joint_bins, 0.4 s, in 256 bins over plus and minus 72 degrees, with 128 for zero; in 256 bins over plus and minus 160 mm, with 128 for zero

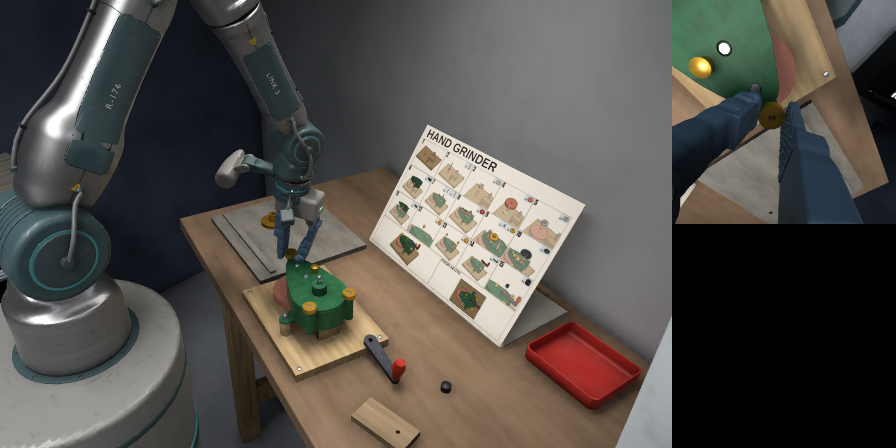R joints 8 29 125 15 29 -41, 449 -26 111, -4 13 -99, -33 93 14, 23. Torso joints 257. Base. Camera -213 -674 759, 66 52 -54, 62 -78 1

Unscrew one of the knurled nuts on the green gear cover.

124 130 124 108 135 59 29 128 128 128 128
